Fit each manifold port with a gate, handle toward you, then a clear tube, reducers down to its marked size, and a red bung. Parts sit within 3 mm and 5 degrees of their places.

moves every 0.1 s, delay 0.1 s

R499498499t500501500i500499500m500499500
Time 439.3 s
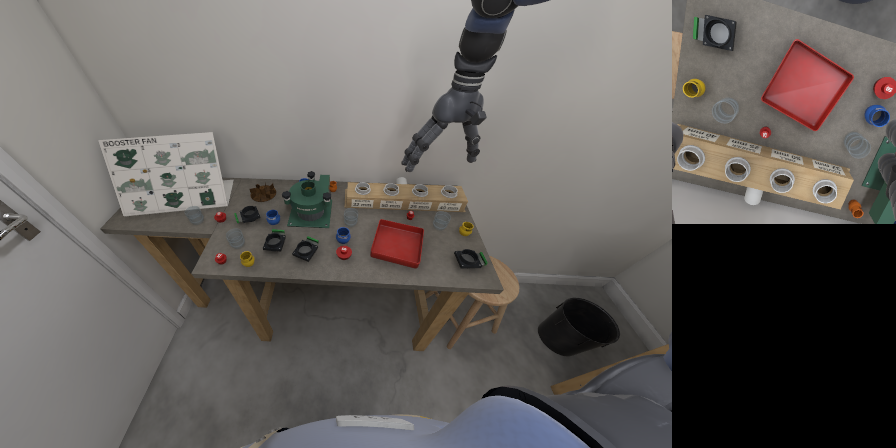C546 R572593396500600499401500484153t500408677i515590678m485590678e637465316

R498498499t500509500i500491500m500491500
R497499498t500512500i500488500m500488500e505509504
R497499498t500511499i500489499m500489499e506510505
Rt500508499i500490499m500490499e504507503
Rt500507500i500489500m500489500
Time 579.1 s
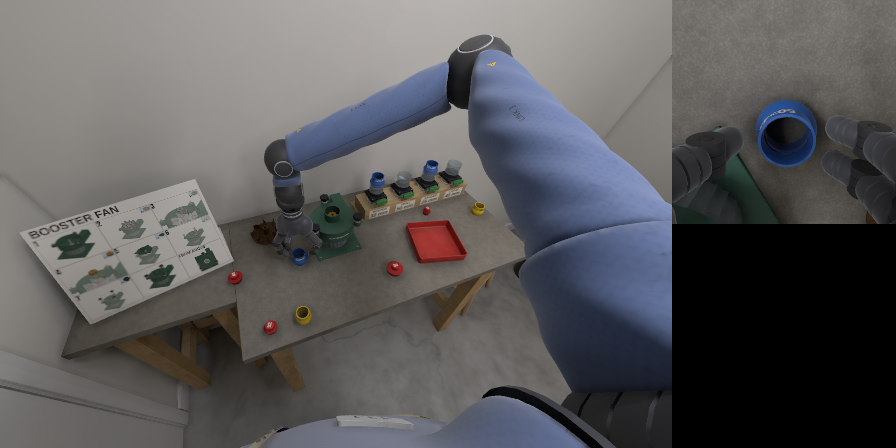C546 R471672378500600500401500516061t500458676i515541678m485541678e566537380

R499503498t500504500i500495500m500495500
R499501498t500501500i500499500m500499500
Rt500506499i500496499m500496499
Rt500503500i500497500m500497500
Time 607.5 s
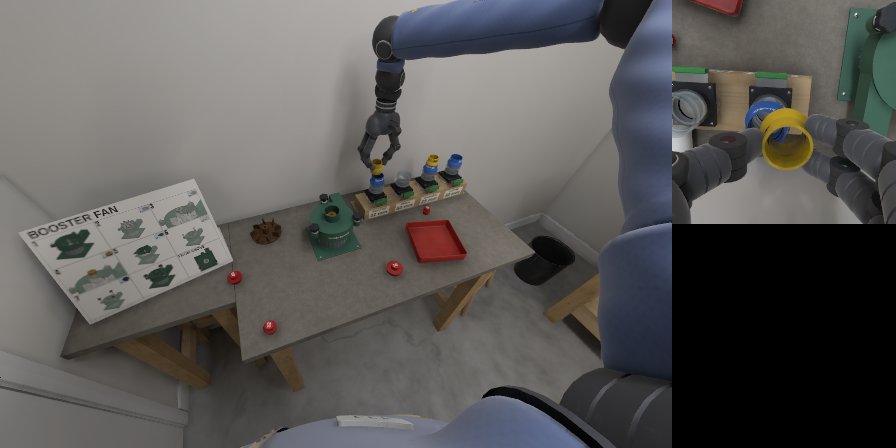C546 R539622439499600499406499465028t500474675i515525677m485525678e611508362

R503510508
R500507502
hold
R499498498
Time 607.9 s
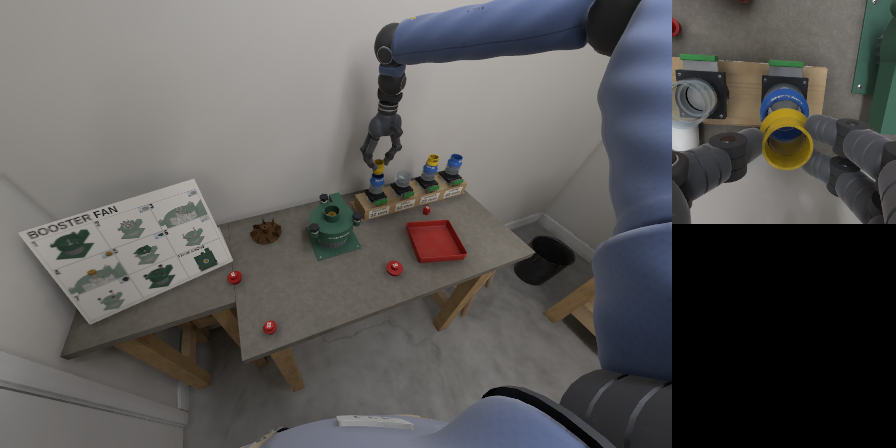C546 R541626443500600499406499465028t500474675i515525677m485525678e609511363

hold
hold
hold
R500499499
R501501498500500501500
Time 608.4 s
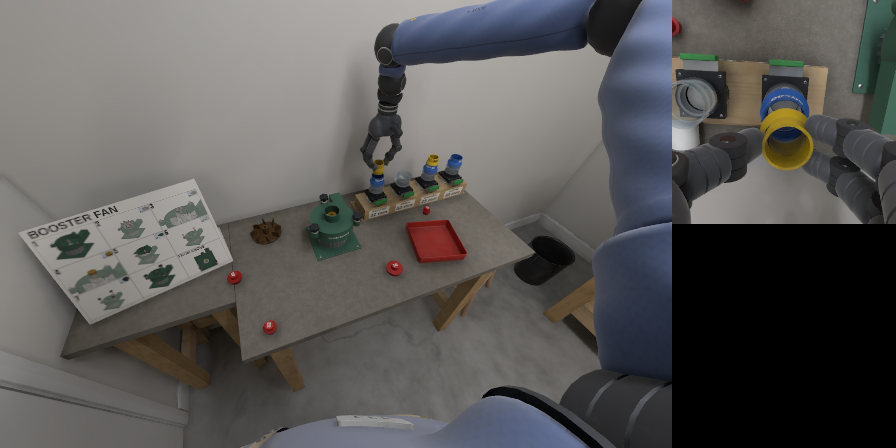C546 R541626444500600500406500465028t500474675i515525677m485525678e610511363

R501503497
R500504497
R499504498500500501500
R499504498
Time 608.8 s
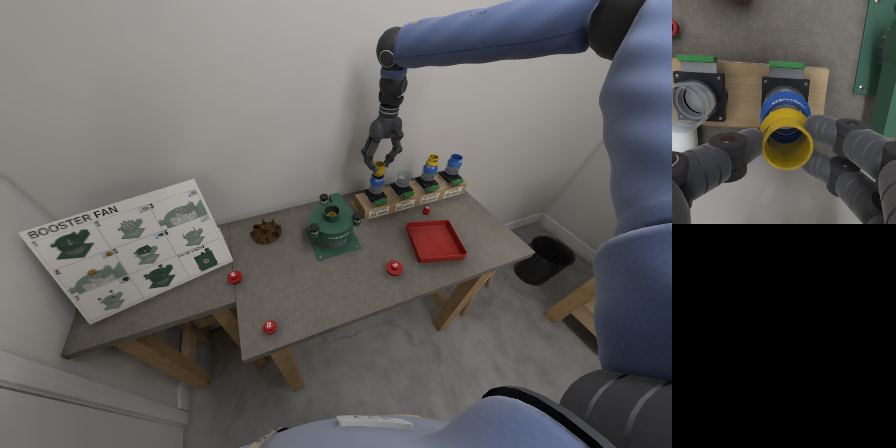C546 R541628443499600500406499465028t500474675i515525677m485525678e611512363

R499504498
R499504498
R499503499
R500503499e496502503
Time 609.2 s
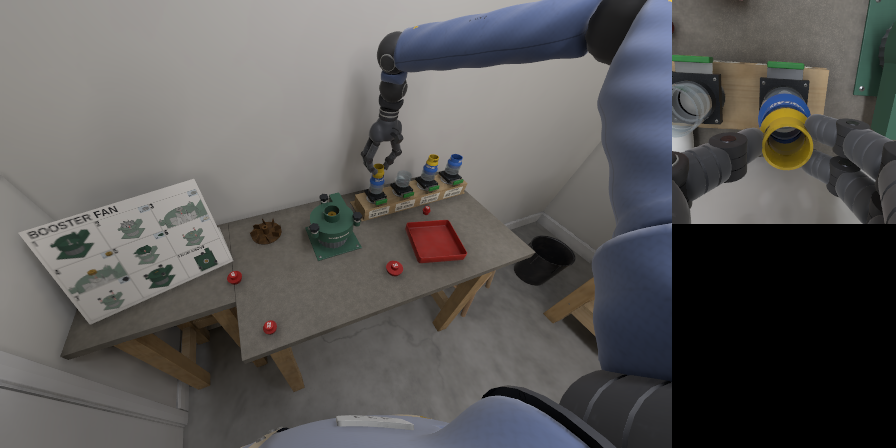C546 R541631443498600499406498465028t500474675i515525677m485525678e611514364

R500504499
R499504498
R499504498
R499502499
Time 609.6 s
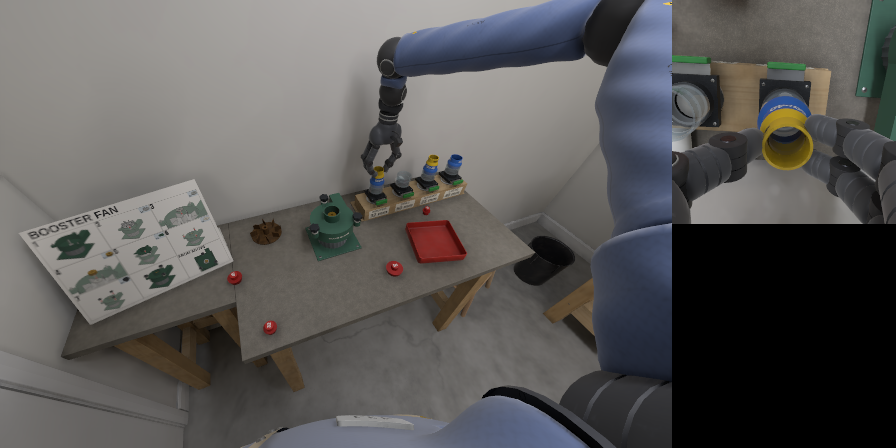C546 R541633443498600499406498465028t500474675i515525677m485525677e611514364

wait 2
Rt500508498i500493498m500492498
Rt500501500i500499500m500499500
R499499499t500499500i500501500m500502500
Rt500498500i500503500m500503500
R499499498t500497500i500504500m500504500
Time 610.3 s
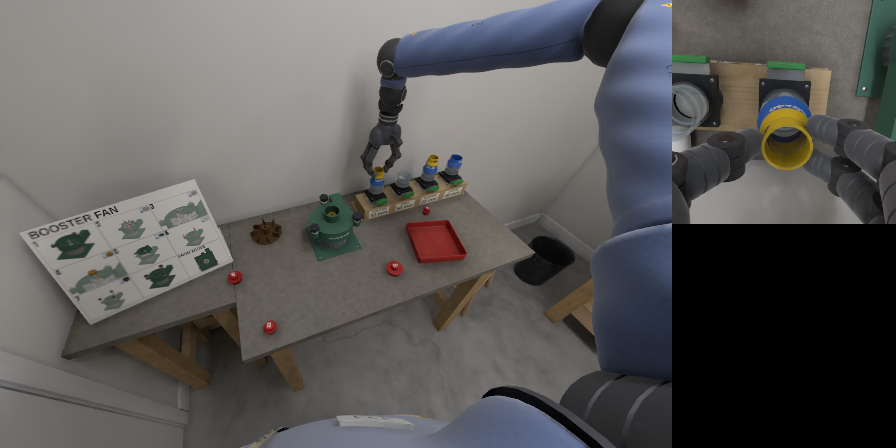C546 R541633443498600499406498465032t500473676i515527678m485526678e611514364

Rt500491500i500509500m500509500
Rt500491500
hold
hold
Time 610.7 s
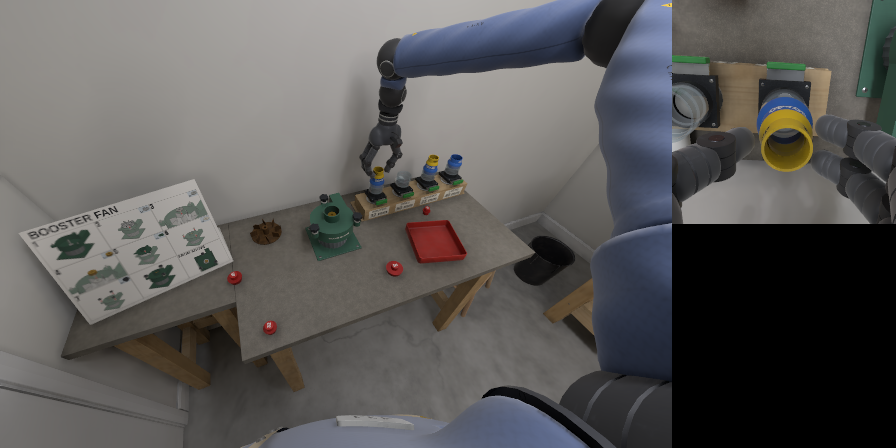C546 R541634443498600499406498465048t500464676i515535678m485534678e611514364

Rt500499500
R500498499t500500501
hold
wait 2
R499490498
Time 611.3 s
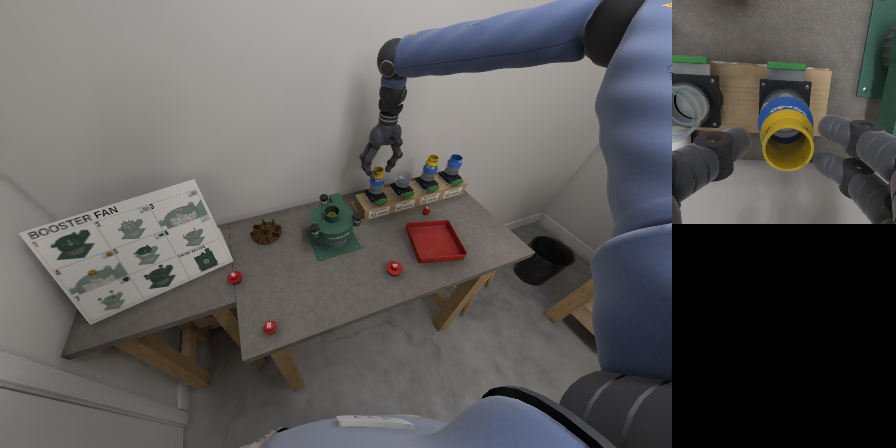C546 R542634443498600499406498465051t500463677i515536678m485536678e611514364

R498482498
R493476499
R486476500500502499500t500501500
R473480502500504499500i500499500m500499500
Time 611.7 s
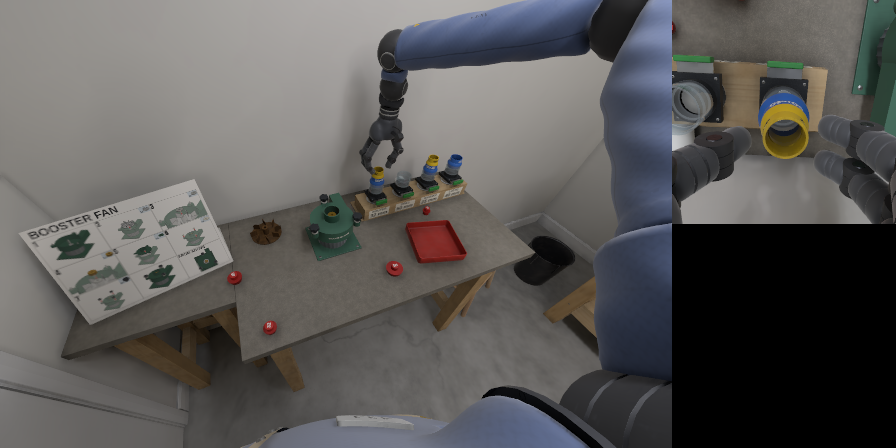C546 R541628443498600500406498465051t500463677i515536678m485536678e611512363

R461487504500506499500e466497512
R453496505499509499500e459502515
R449502504500510500500e458509517
R453515504500510500500e463517516
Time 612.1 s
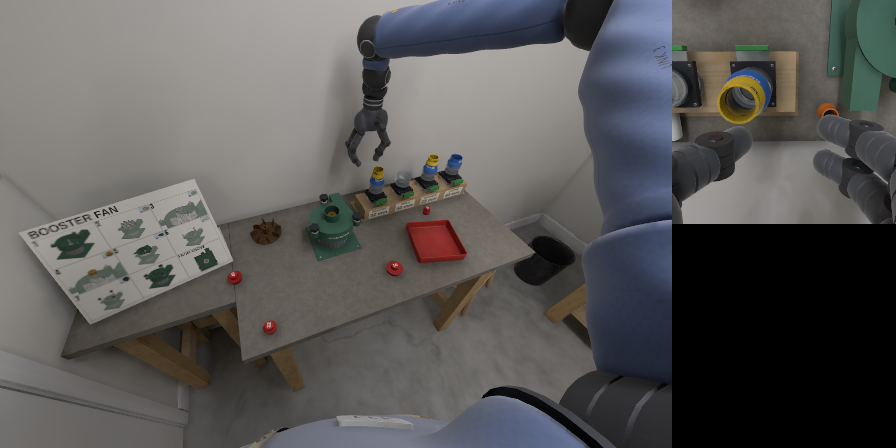C546 R526622445499600499403499474049t500463677i515535678m485535678e599509367

R462528503500511500500e468523515
R471539502501512500500
R479544501501511500500
R487545500501510500500
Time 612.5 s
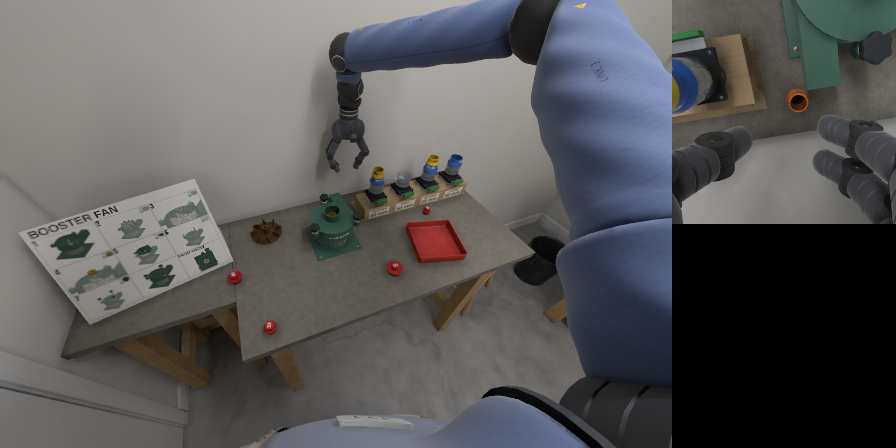C546 R510633447499600499401499490049t500464677i515535678m485535678e586517373

R491542499501509500500
R494538498501507500500
R496534498501505500500e493523505
R498530499501504500500
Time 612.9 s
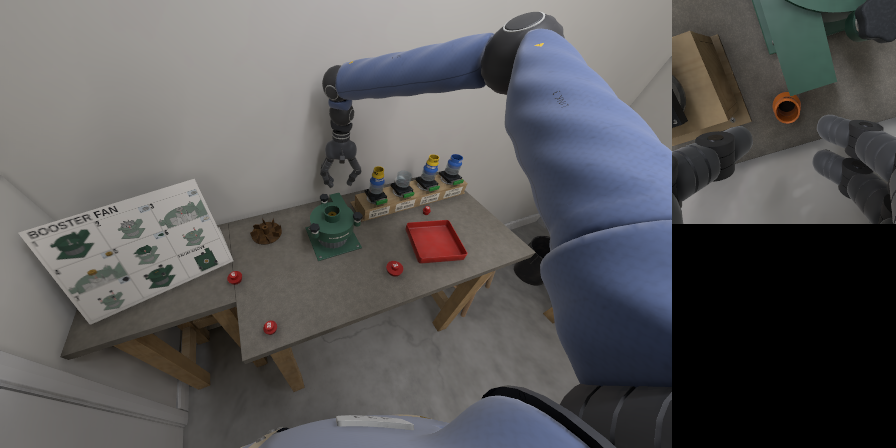C546 R506652447500600500400500503049t500464677i515535678m485535678e581530376

R499526499501503500500
R499521499
R499516499500501501500
R499508499
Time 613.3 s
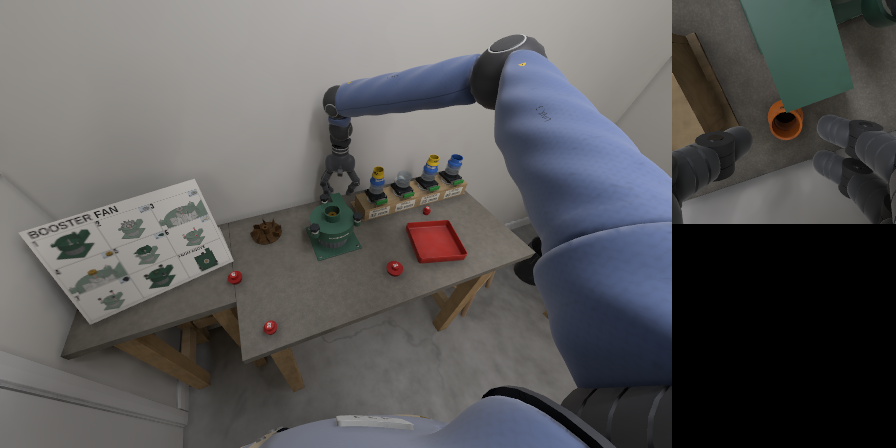C546 R505664447500600500400500507049t500464677i515535678m485535678e580537378

hold
hold
R499499498
hold
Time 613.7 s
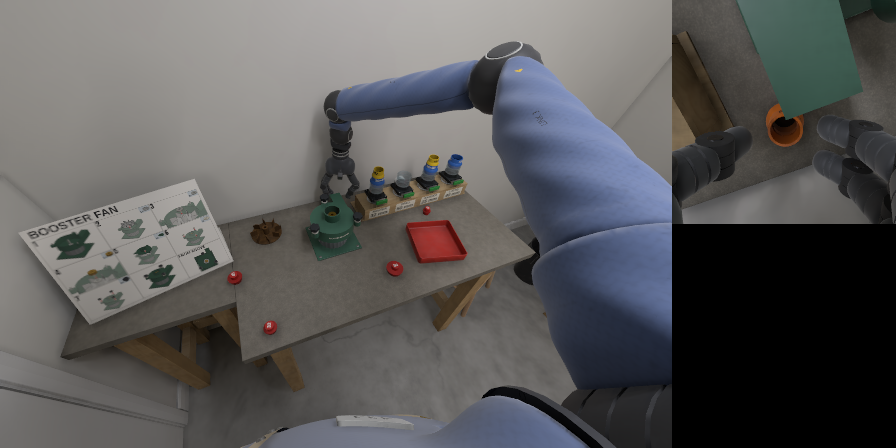C546 R505666447499600500400499508049t500464677i515535678m485535678e580539378

hold
hold
R500499499
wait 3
R499502498
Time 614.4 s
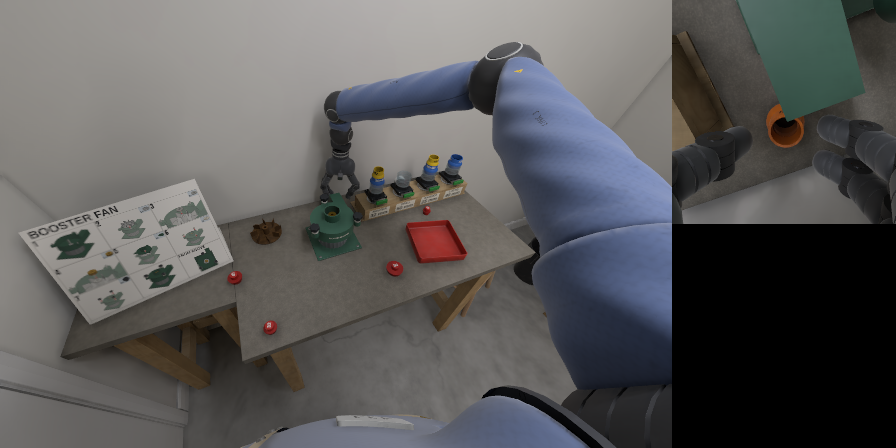C546 R505667447499600500400499508049t500464677i515535678m485535678e580539378

R500505498
R500510498
R500511498t500504500i500497500m500496500
R499510498t500505500i500496500
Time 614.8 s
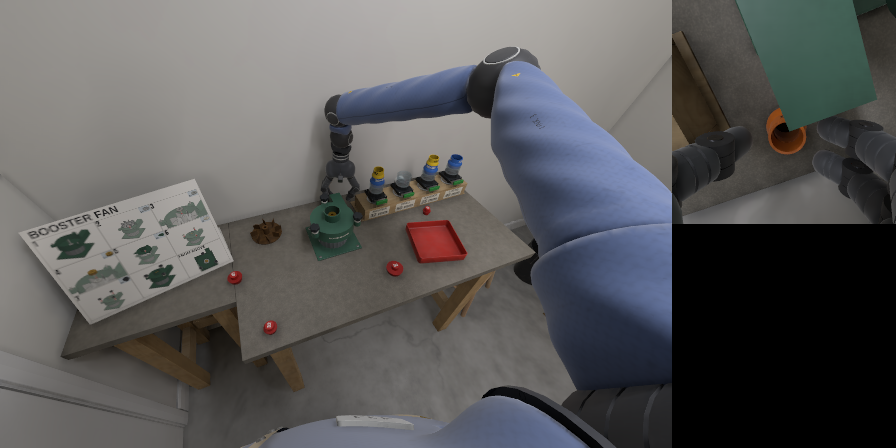C546 R506670447499600500400499508049t500464677i515535678m485535678e580541378

R499507499t500505500i500496500m500495500
Rt500505500i500496500m500496500
Rt500504500i500496500m500496500
Rt500505500i500496500m500496500
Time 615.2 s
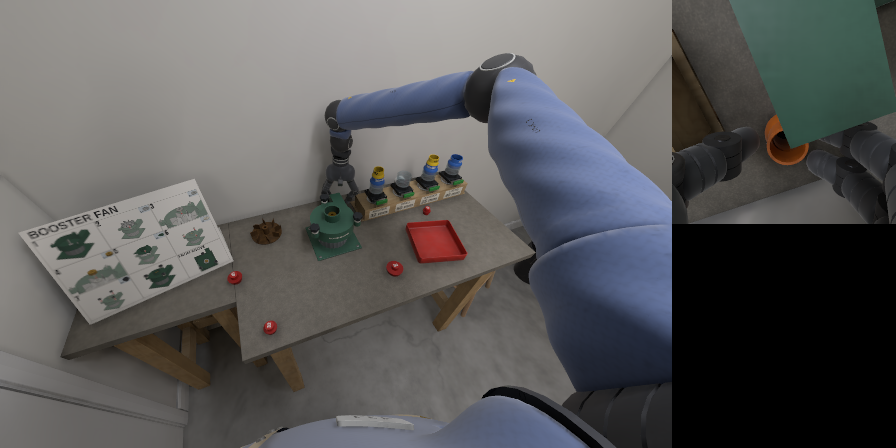C546 R506673447499600500400499508037t500470677i515530678m485529678e580543378

Rt500505500i500496500m500496500
Rt500505500i500496500m500496500
Rt500505500i500496500m500496500
Rt500505500i500496500m500496500
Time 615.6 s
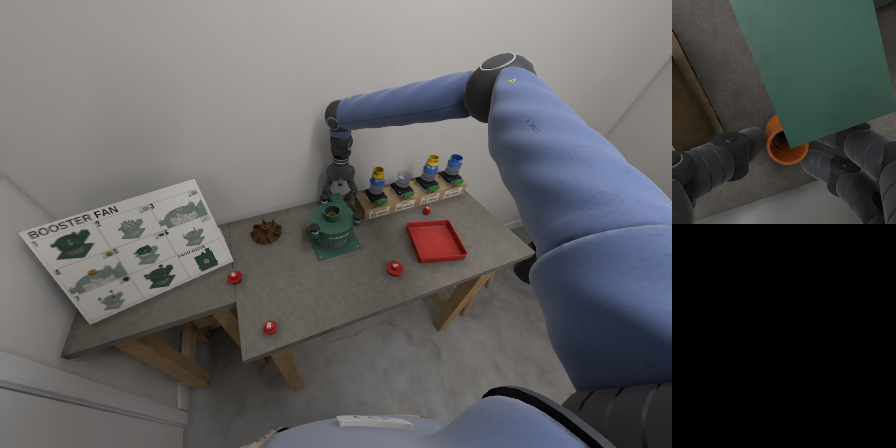C546 R506673447499600500400499508026t500476677i515525678m485524678e580543378

Rt500505500i500496500m500496500
Rt500503499i500499500m500498500
Rt500510496i500493498m500493498
Rt500517493i500488496m500488496
Rt500519492i500485495m500485495
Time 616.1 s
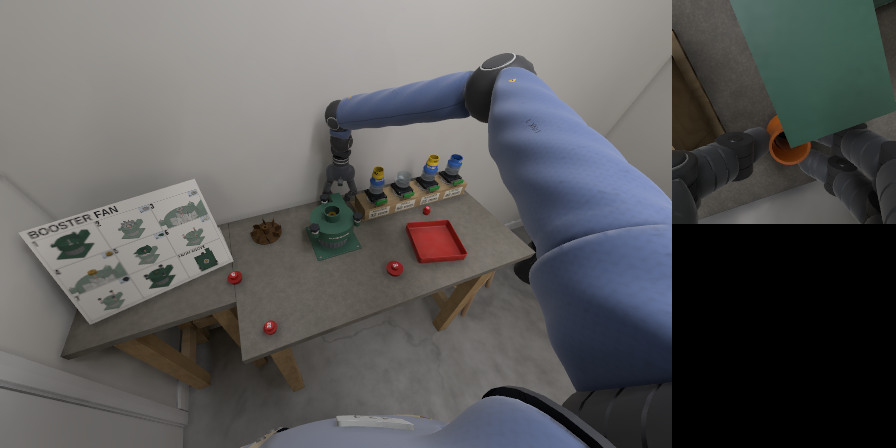C546 R506673447499600500400499508021t500480676i515524678m485523678e580543378

Ri500484495m500485495
hold
hold
R500490499
R500480499e497490500
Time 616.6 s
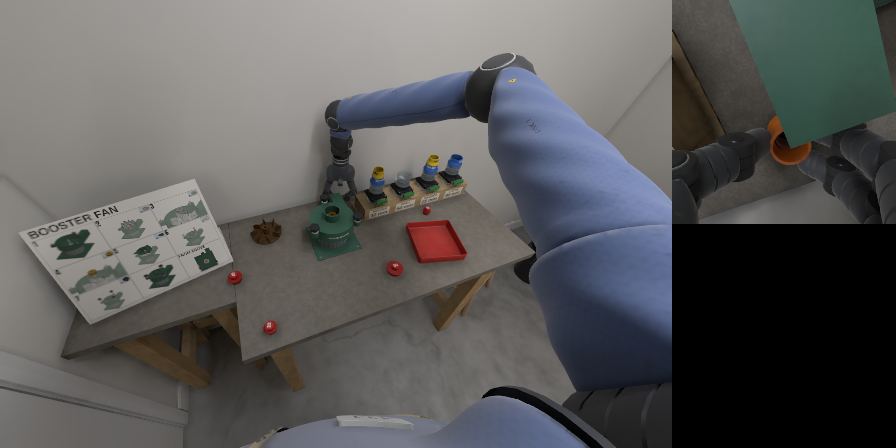C546 R506673447499600500400499508020t500480676i515523678m485522678e580543378

R500468499e498482499
R500458499500499499500e501477497
R503447499500497499500e504471495
R507438500500496500500e506467494
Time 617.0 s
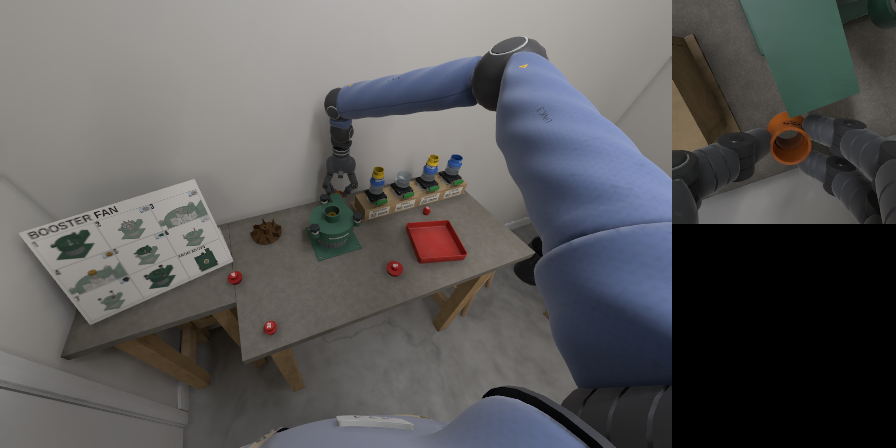C546 R506659447500600500400500507020t500480676i515523678m485522678e582532377

R515436502500494500500e512465491
R523438503500493500500e513466490
R533442506499493499500
R542449507499493499500e518470487
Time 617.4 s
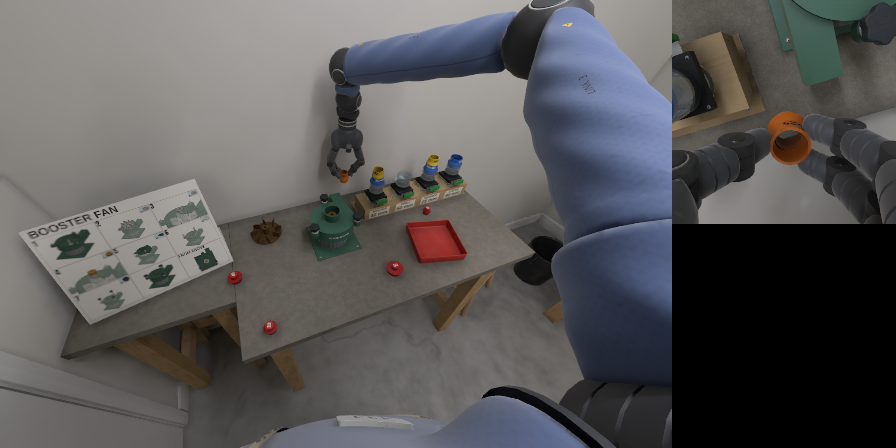C546 R512636448499600501400499499020t500480676i515523678m485522678e588519373

R550458509499492499500e519467484
R557467510500492500500e521472485
R561476510500492499500e523484487
R564484511500492499500e524493489
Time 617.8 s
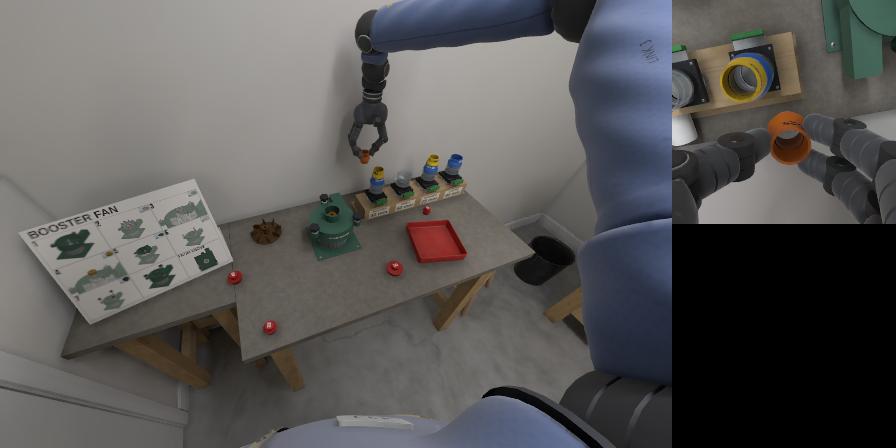C546 R536617453499600501401499487020t500480676i515523678m485522678e601504364

R564489511500492499500e522498491
R563492511500492499500e520500492
R559493510500493499500
R555495509500494499500
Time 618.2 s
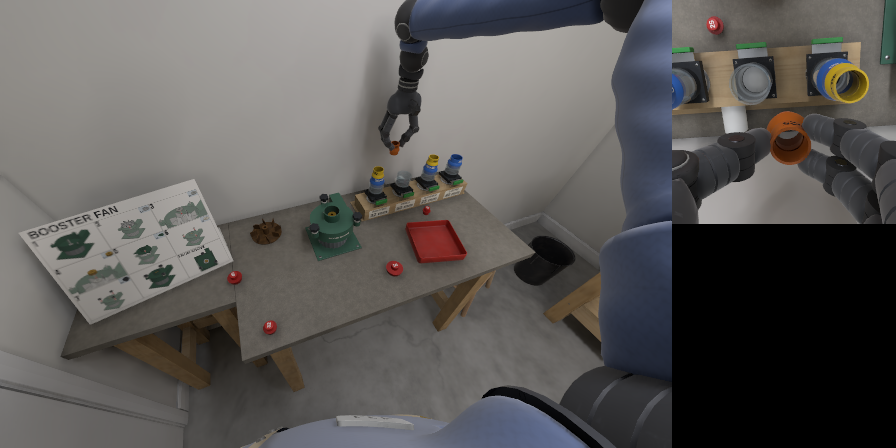C546 R559614457499600500403499476020t500480676i515523678m485522678e609502360

R550497508500495499500
R546499507501496499500
R541501507501497499500
R536502506500497500500
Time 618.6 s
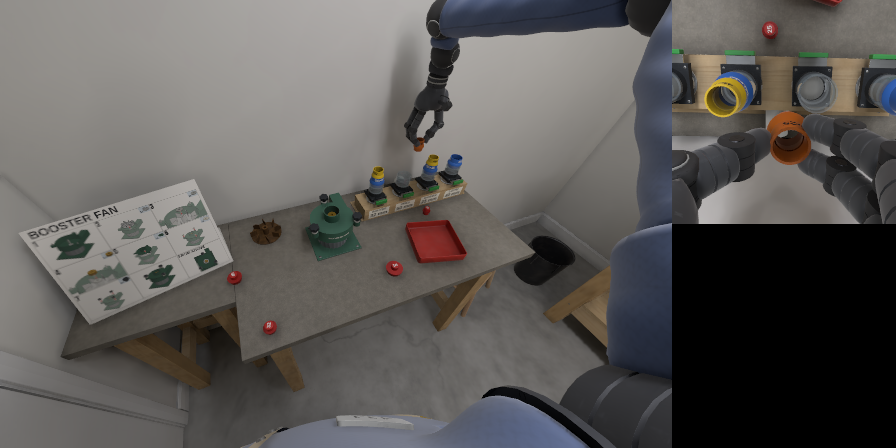C546 R584613461499600500405499468020t500480676i515523678m485522678e617504357

R529505504500497500500
R524508503
R515511502
R507511500
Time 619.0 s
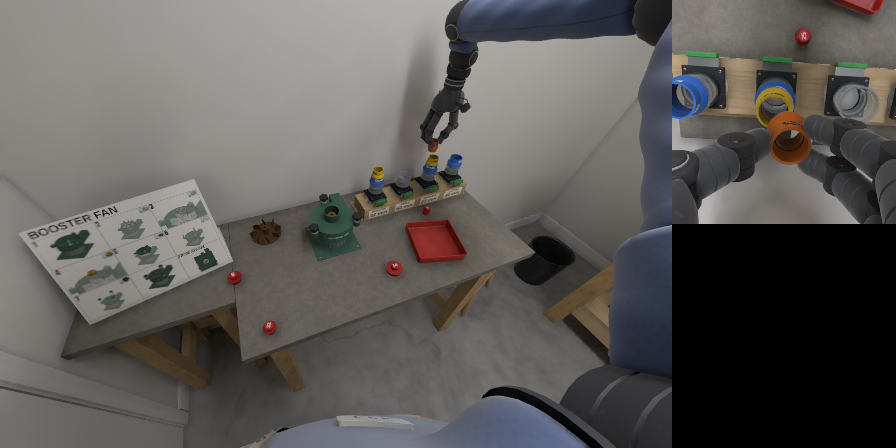C546 R596617464499600500406499465020t500480676i515523678m485522678e620508357

R502506499
hold
R499498498
hold
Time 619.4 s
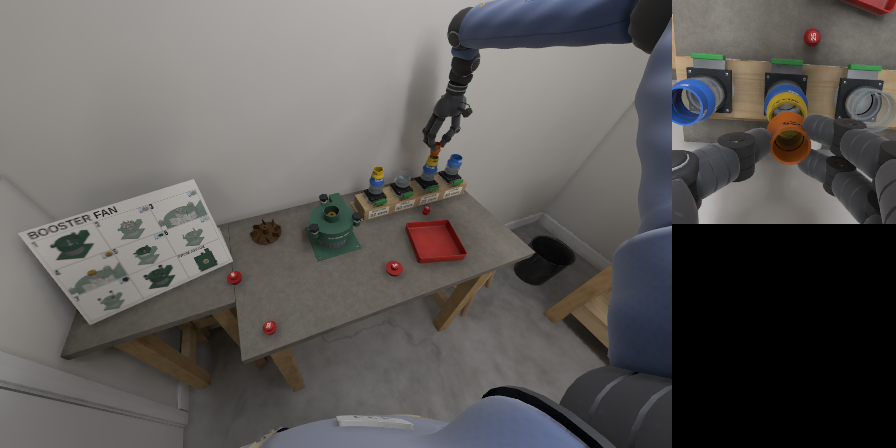C546 R597619464499600500406499465020t500480676i515523678m485522678e620509357

hold
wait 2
Rt500517493i500484494m500485494
hold
R499497498
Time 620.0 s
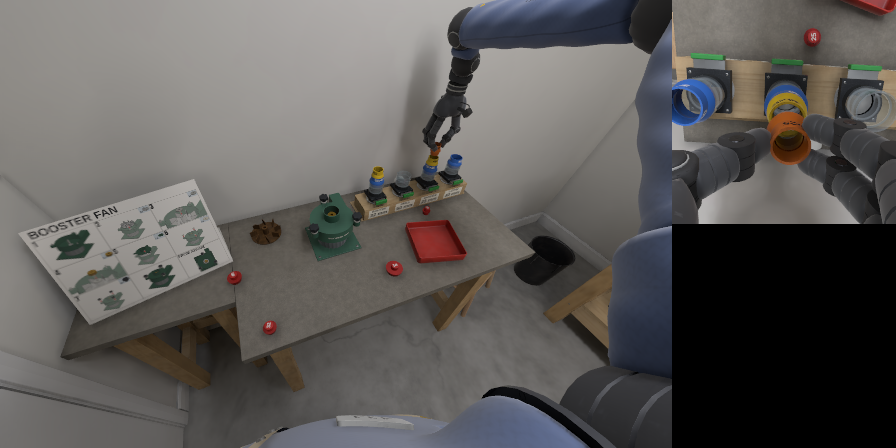C546 R597619464499600500406499465020t500480676i515523678m485522678e620509357

hold
hold
R499499498
R500502498
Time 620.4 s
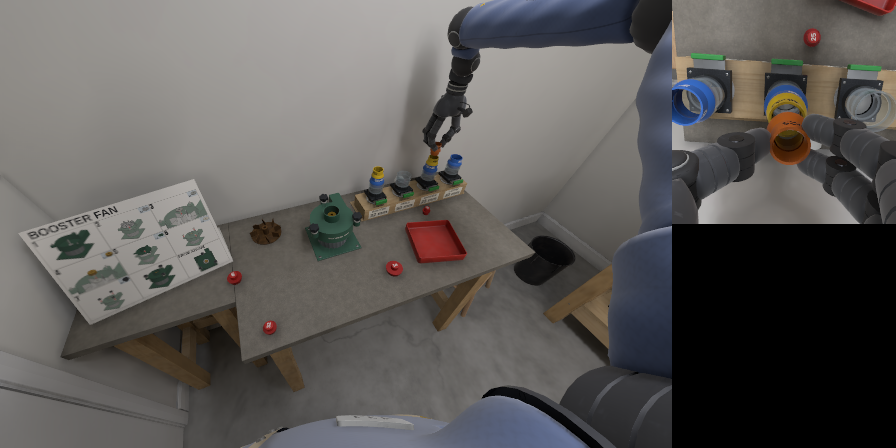C546 R597619464499600500406499465020t500480676i515523678m485521677e620509357

R500503498499500501500
R500504498
R499503498
R499503498
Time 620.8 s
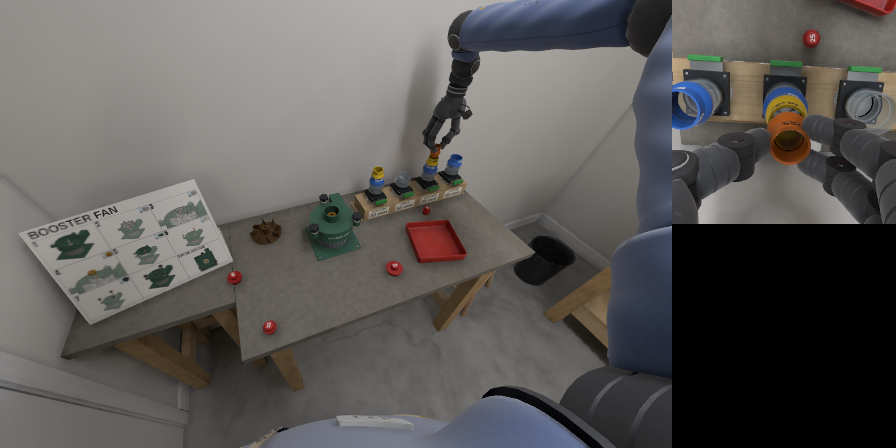C546 R598621464498600499406498465020t500480676i515523678m485521677e620510358

R499503498
R500503498
R500503499
R499503499
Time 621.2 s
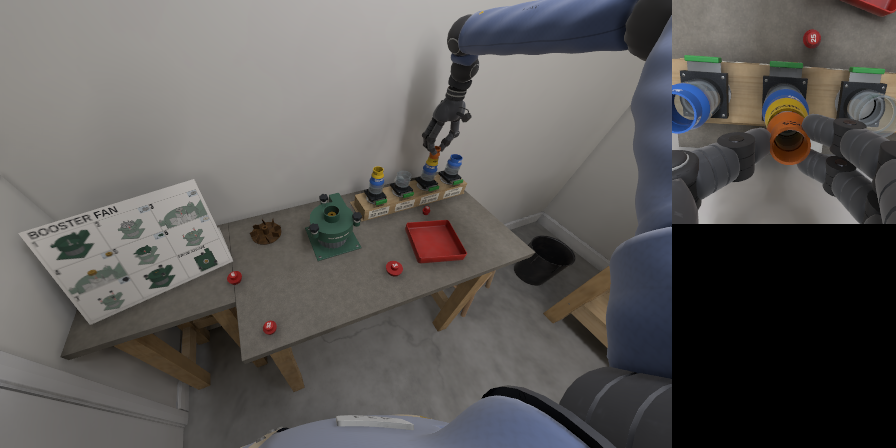C546 R598623464498600499406498465020t500480676i515523678m485521677e621511358

R499504499
R499504498
R499503498
R499502498
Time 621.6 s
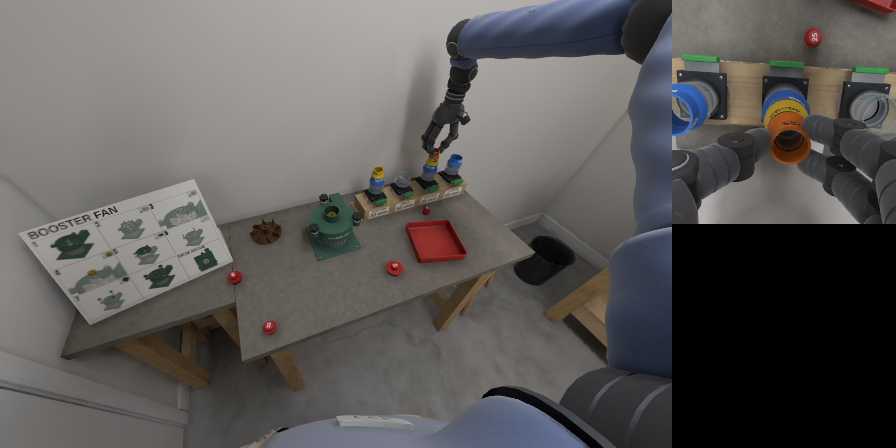C546 R597626464498600499406498465020t500480676i515523678m485521677e621513358

R500501499
hold
hold
R499500498t500513495i500488496m500489496
Rt500504499i500496499m500496499
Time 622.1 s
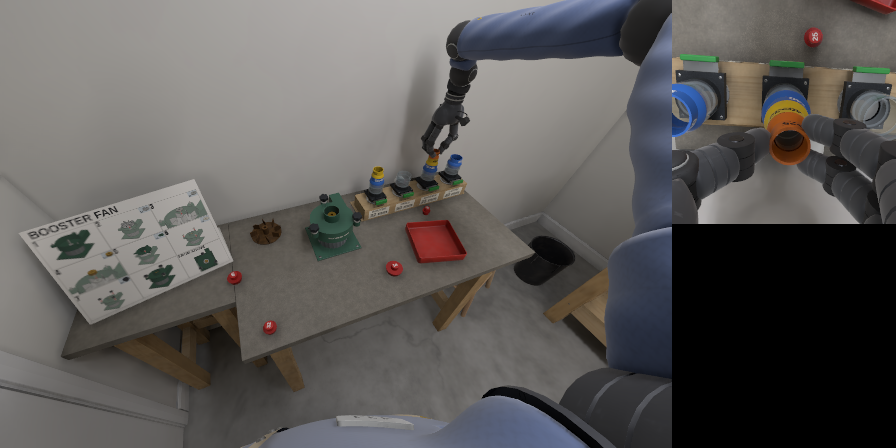C546 R598626464498600499406498465020t500479676i515523677m485521677e621513359

R500499498t500499500i500501500m500501500
Rt500498500i500502500m500502500
Rt500497500i500503500m500503500
Rt500496500i500504500m500504500
Rt500489500i500510500m500510500
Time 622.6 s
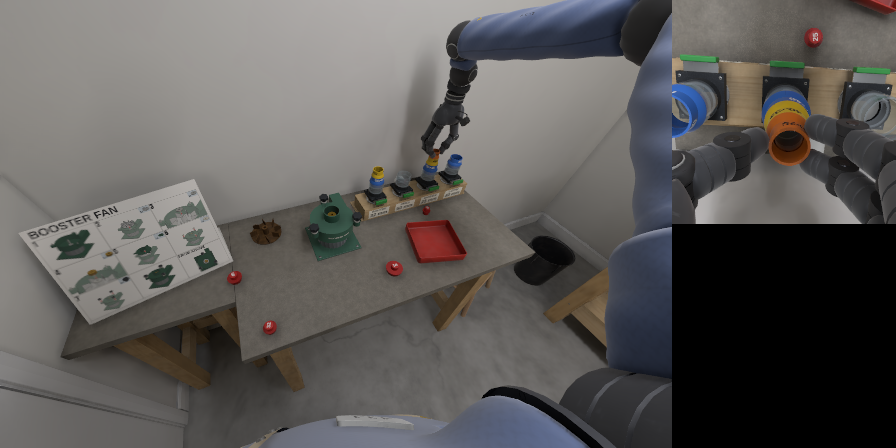C546 R598627464498600499406498465028t500476677i515526678m485525678e621513358

Ri500508500m500508500
Ri500504500
hold
hold
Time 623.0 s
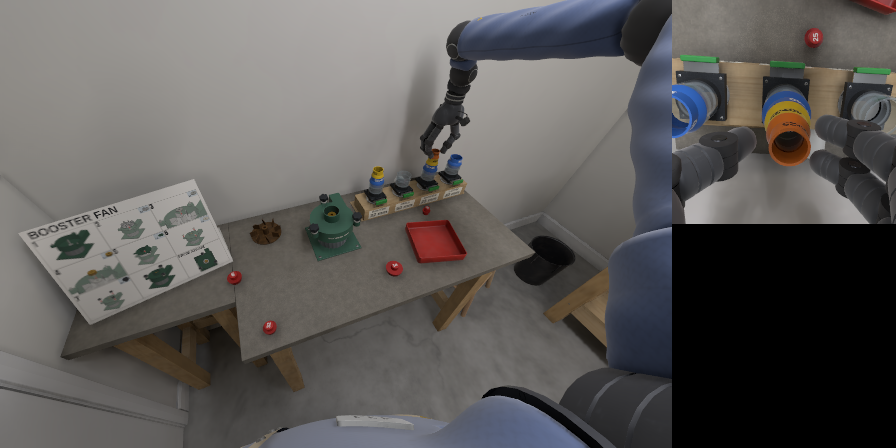C546 R598627464498600499406498465045t500466677i515533678m485533678e621513358

hold
R499497499
hold
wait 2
R499490498t500498500i500502500m500502500
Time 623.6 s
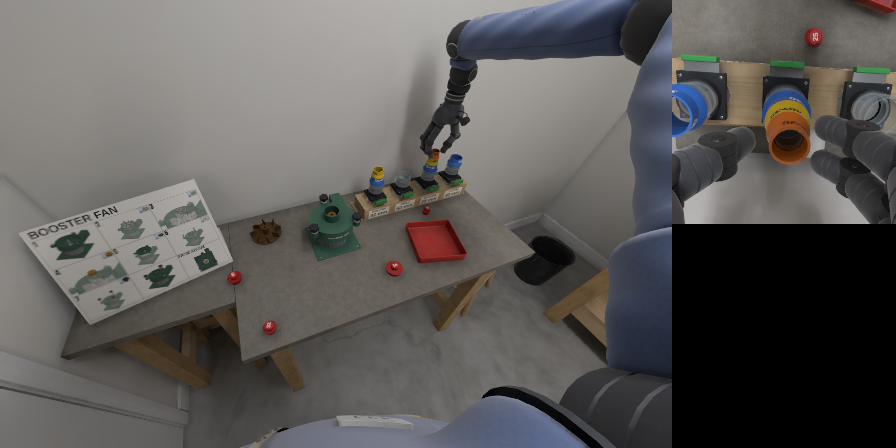C546 R598626464498600499406498465045t500466677i515533678m485533678e621513358

R499482497
R498479491t500498500
R497483482500499500500e507490492
R497493470
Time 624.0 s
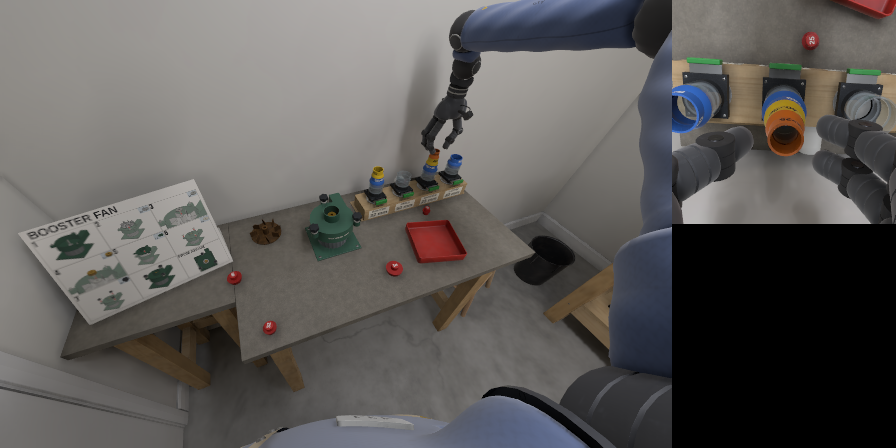C546 R598620462498600499406498465048t500464677i515535678m485534678e622510357

R496504460500498500500
R496519458500498500500
R496531462500498500500
R496544471499497500500
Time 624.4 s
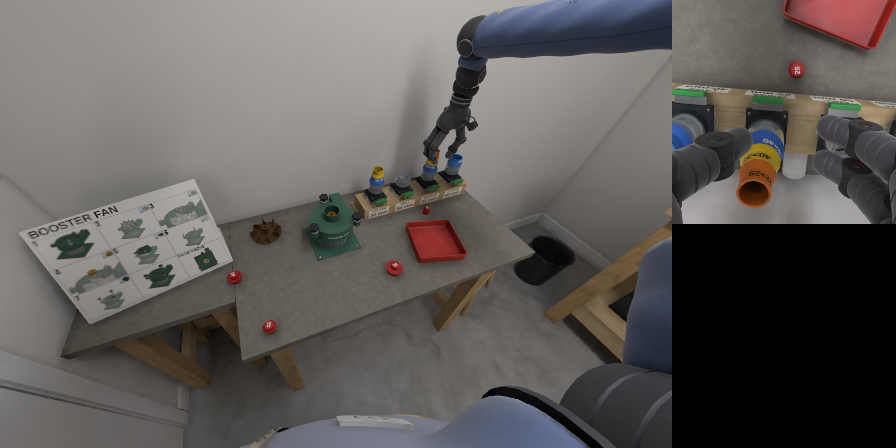C546 R596627445499600500407499462049t500464677i515535678m485534678e637510347

R497549479499497500500e515535501
R497550486500498500500
R499547490501498500500e508537505
R499542493501498500500e505537506
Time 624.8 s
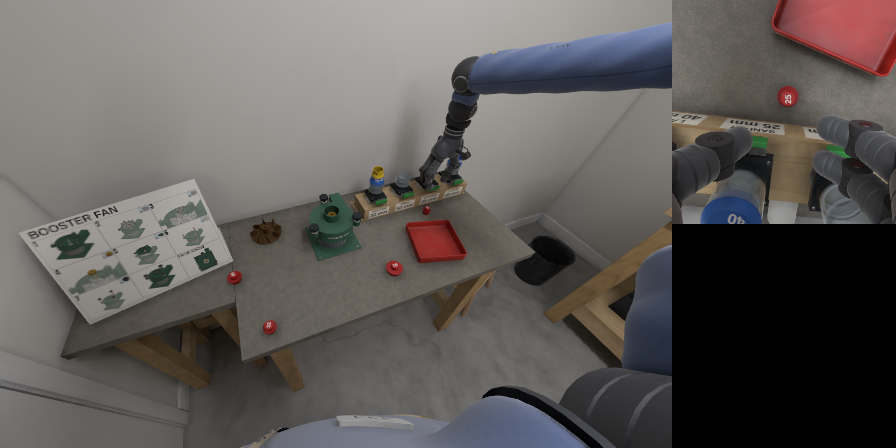C546 R595646439500600499409499459049t500464677i515535678m485535678e641520347

R499537495
R499532497501499500500
R498528498
R498523498500499500500
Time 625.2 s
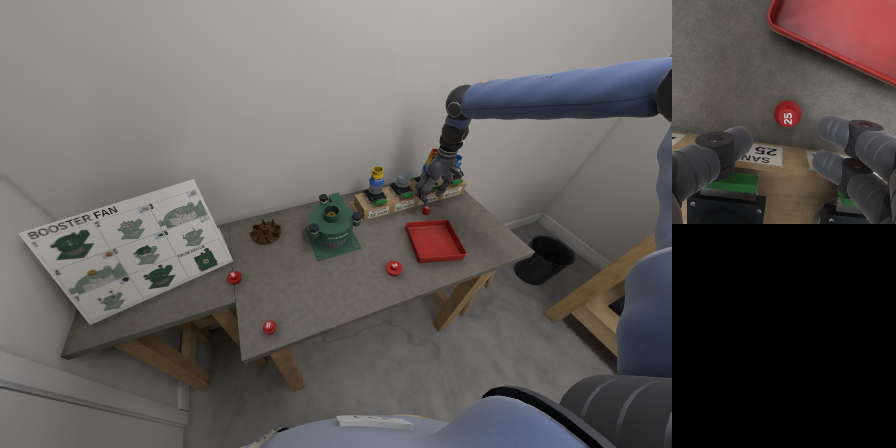C546 R595662437500600500410500457049t500464677i515535678m485535678e643531349

R499517499
R500509499
hold
hold
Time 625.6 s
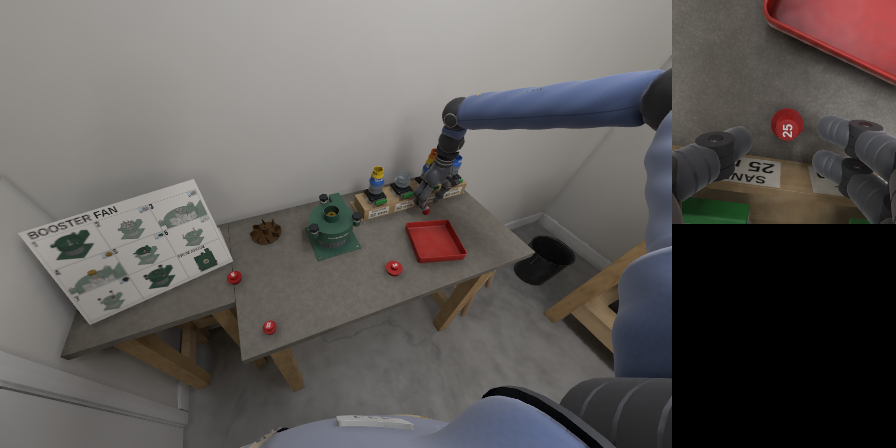C546 R595669437500600499410500457049t500464677i515535678m485535678e642536350

hold
R499501498
R500505498
R500509497
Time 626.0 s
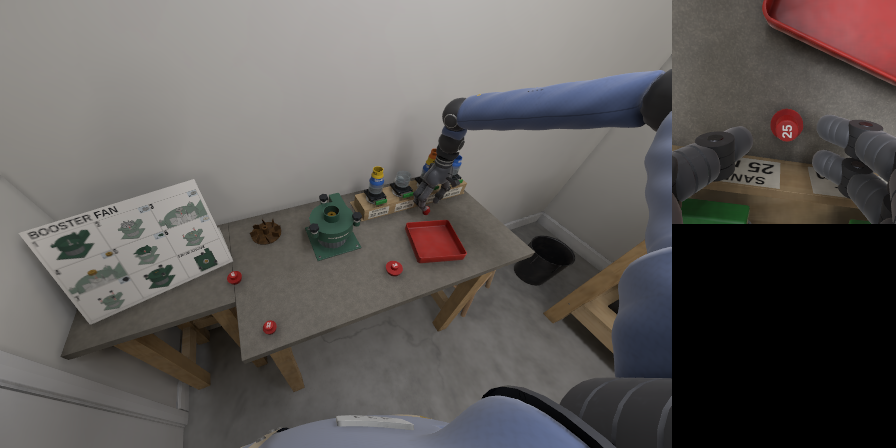C546 R595669437500600500410500457049t500464677i515535678m485535678e642536350

R500512497
R499513498
R499512499t500504500i500497500m500497500
R499510499t500505500i500496500m500496500
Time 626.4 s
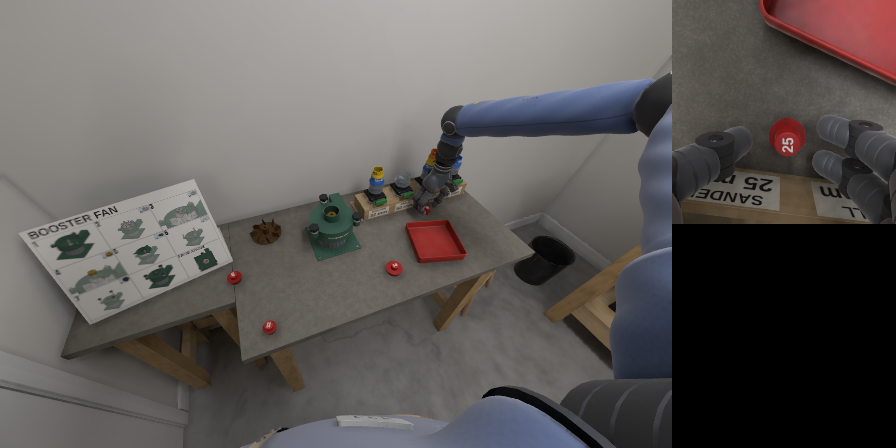C546 R595676437500600499410500457048t500464677i515534678m485534678e641540351

R499507498t500505500i500496500m500496500
R499502499t500505500i500496500m500496500
Rt500504500i500496500m500496500
Rt500505500i500496500m500496500
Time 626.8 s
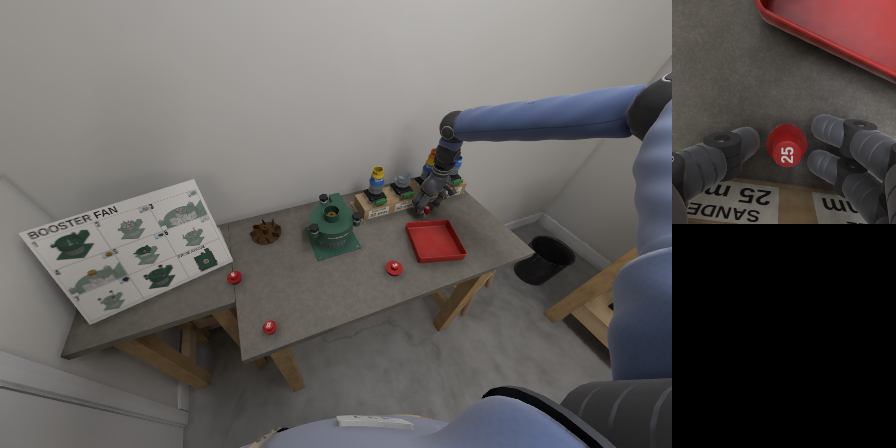C546 R595678437500600500410500457038t500470677i515530678m485530678e641541351

Rt500505500i500496500m500496500
Rt500505500i500496500m500496500
Rt500505500i500496500m500496500
Rt500505500i500496500m500496500
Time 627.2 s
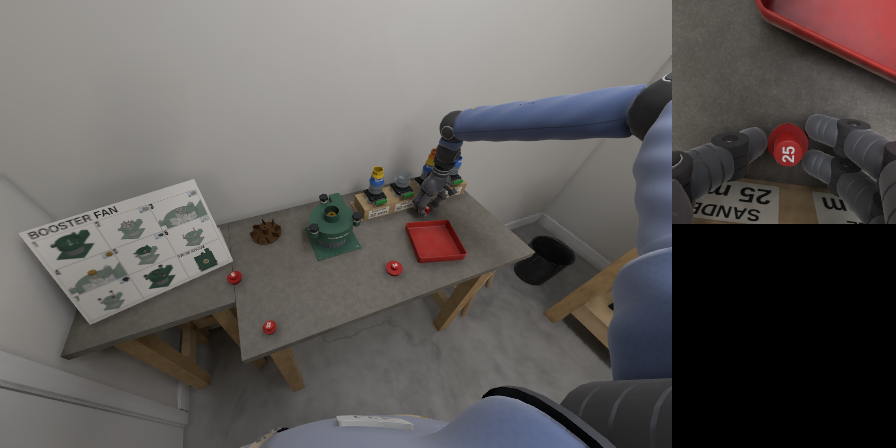C546 R595678437500600500410500457027t500476676i515525678m485525678e641541351

Rt500502500i500496500m500496500
Ri500500501m500501500
Rt500506498i500497499m500497499
Rt500511496i500493498m500493498
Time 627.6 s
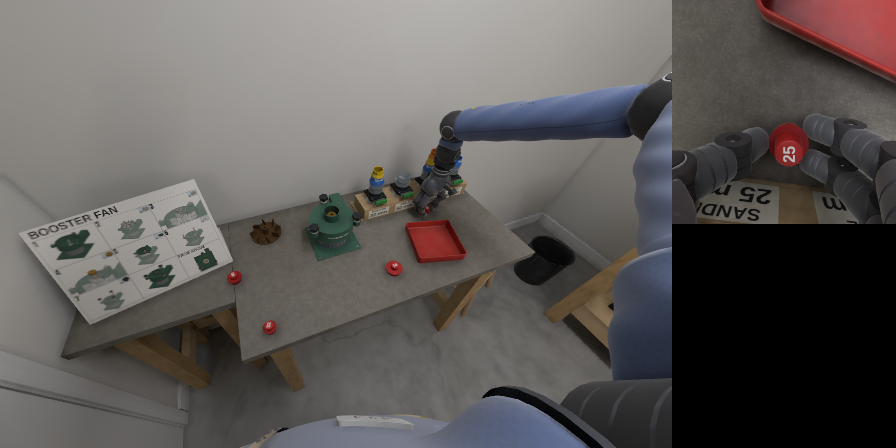C546 R595678437500600500410500457025t500477677i515524678m485524678e641541351

Rt500514495i500490497m500490497
Rt500512495i500490496
Rt500513495i500489496m500489497
hold
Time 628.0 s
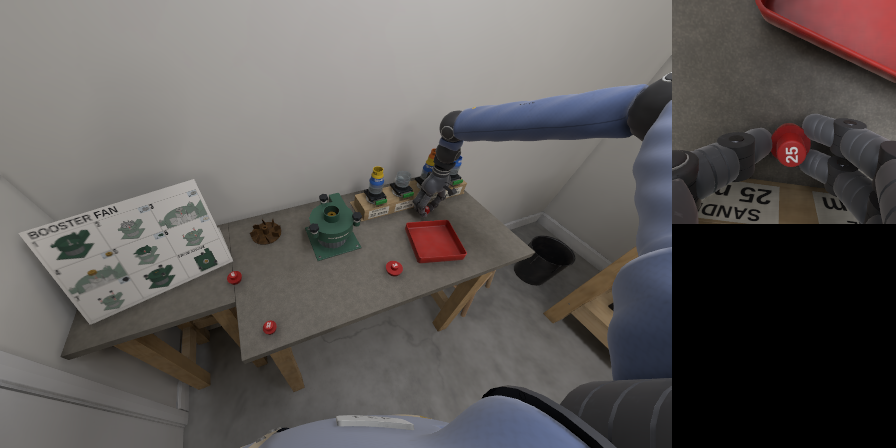C546 R595678437500600500410500457021t500480676i515523678m485523678e641541351

hold
R499490499
R499482499
R499471499
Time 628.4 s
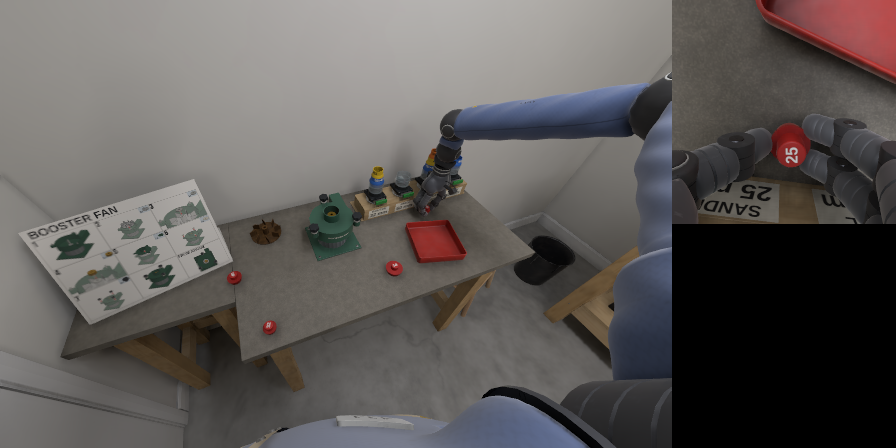C546 R595675437500600500410500457021t500480676i515523678m485523678e642539351

R500464498
R500453499500501500500
R499446500
R499440502500502500500e499475496
